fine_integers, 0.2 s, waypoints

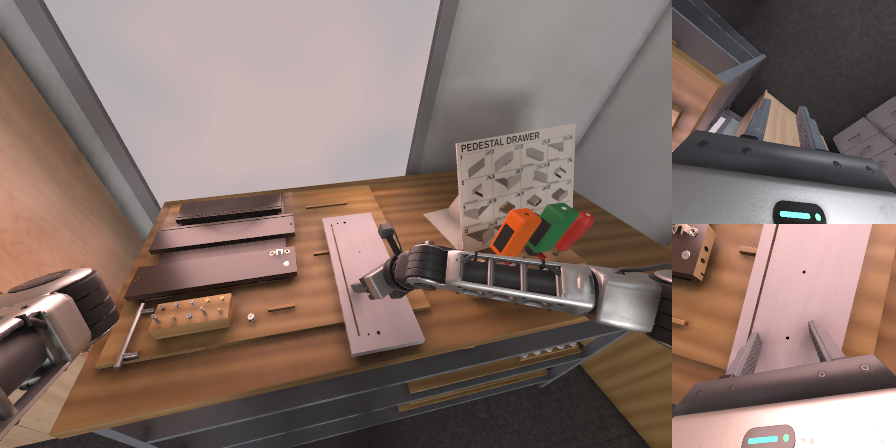R 479 -121 47, 52 28 -81, 50 -87 2, 66. L 172 541 84, 0 0 -100, -57 82 0, 37. Base. Camera 123 -8 540, 75 -8 -66, -10 -99 0
47865,-12128,4741,-27609,-7460,-9039,6607,17169,54108,8434,9297,-30005,-17,3679,0,0,0

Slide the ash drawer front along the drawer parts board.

44472,-11826,3613,-27669,-7457,-8561,6604,17227,54088,8452,9289,-29997,-50,3679,0,-3,1
